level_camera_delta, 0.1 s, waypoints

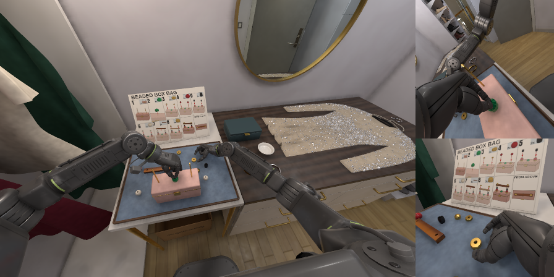R -55 588 454, -67 70 -25, -35 0 94, 25, tips 13 13 105, 13 65 105, 5 37 63, -8 34 56, -18 33 50. L -130 487 281, 3 99 -14, -98 0 -18, 0, tips 13 -33 105, 14 -42 105, 6 -37 62, -8 -34 55, -18 -33 50. Base. Camera 1464, 0 71 71, 100 0 0

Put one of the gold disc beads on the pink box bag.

R488515495500500500494t500505500i500496500m500500500r500500500l501500500 L498509500500500500500t501492497i501508497m500500495r500500497l500500498 B500500500
